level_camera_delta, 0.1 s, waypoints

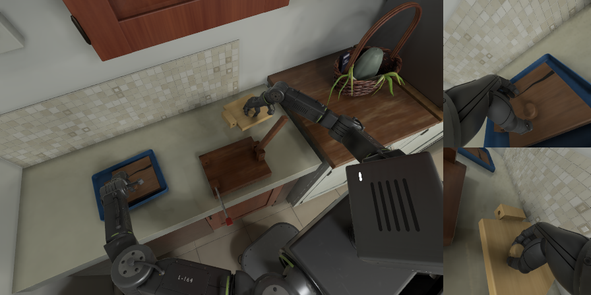R 89 839 658, -4 100 1, -94 -4 34, 19, tips 14 25 104, 18 56 105, 3 56 106, -10 50 102, -23 52 92. L -442 830 313, 0 100 5, 59 4 -81, 57, tips 13 -4 104, 17 -74 105, 3 -74 105, -11 -74 103, -22 -73 92. Base. Camera 862, -6 87 49, 100 7 0

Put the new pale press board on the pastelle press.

R500484500500500500486t500520492i499487495m500491496r500500500l500500500 L500486499499500499500t500500500i500499500r500500500l499497499 B500501501
